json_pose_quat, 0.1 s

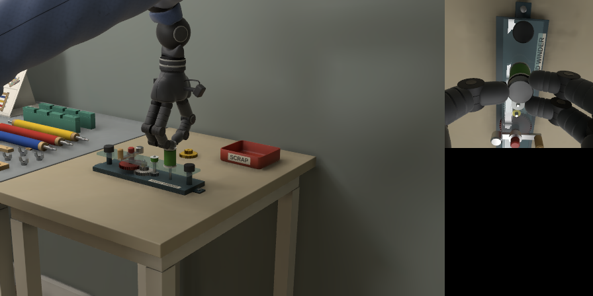R 704 -184 98, -1 2 -100, -99 -15 1, 17, tips 0 -21 158, 15 19 160, -15 18 160. Base. Camera -244 -1187 506, 72 64 -29, 67 -74 2
{"arm": {"position": [0.704, -0.184, 0.098], "rotation": [0.004, -0.759, 0.651, 0.013], "gripper": 0.017, "thumb": [0.000, -0.021, 0.158], "index": [0.015, 0.019, 0.160], "middle": [-0.015, 0.018, 0.160]}, "base": [0.000, 0.000, 0.000]}

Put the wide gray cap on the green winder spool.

{"arm": {"position": [0.704, -0.184, 0.096], "gripper": 0.002, "thumb": [0.000, -0.018, 0.156], "index": [0.015, 0.015, 0.158], "middle": [-0.015, 0.013, 0.158]}}
